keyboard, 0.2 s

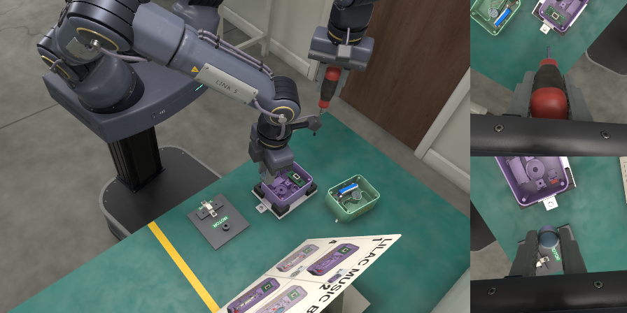R 97 677 496, 0 100 0, 38 0 -93, 23. L 218 514 608, 0 100 0, -94 0 34, 29. Base. Camera 1624, 3 78 63, 100 -4 0

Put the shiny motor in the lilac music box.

R> d33 f19 w24 q11 x22 L> x29
